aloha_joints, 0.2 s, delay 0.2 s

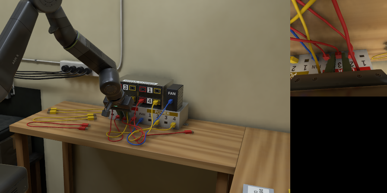R joints 35 44 84 45 23 -64, 567 -341 35, 61 -9 -78, 16 99 0, 16. Torso joints 361. Camera -706 -683 494, 94 19 -27, 20 -98 2
[0.618, 0.760, 1.469, 0.785, 0.405, -1.111, 0.14, 0.361]

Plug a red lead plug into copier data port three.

[0.611, 0.770, 1.456, 0.791, 0.397, -1.114, 0.00, 0.360]
